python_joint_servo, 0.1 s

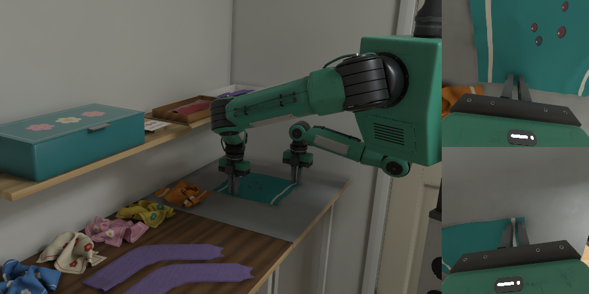R joints 24 11 -25 84 20 -102 -86, 592 -182 14, 0 -1 -100, -94 -34 0, 11. L joints 70 14 -103 60 81 -65 -20, 671 85 14, 0 0 -100, -94 -33 0, 11. Torso joints 739. Base. Camera -526 1200 689, 72 -63 -30, -65 -76 3
right.servo_j([0.428, 0.200, -0.438, 1.462, 0.346, -1.772, -1.505])
right.gripper.move(0.011)
left.servo_j([1.223, 0.250, -1.795, 1.053, 1.410, -1.140, -0.353])
left.gripper.move(0.011)
torso.move(0.739)
base.move(0.000, 0.000, 0.000)

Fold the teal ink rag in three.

right.servo_j([0.425, 0.205, -0.436, 1.460, 0.348, -1.771, -1.508])
left.servo_j([1.222, 0.249, -1.795, 1.050, 1.411, -1.139, -0.355])
